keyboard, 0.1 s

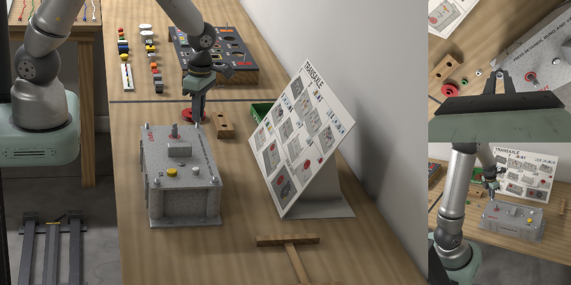R 4 821 1760, 0 100 0, -42 0 -91, 16. Camera 957, 3 46 89, 100 -6 0

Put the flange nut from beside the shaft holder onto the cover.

> f2 x16
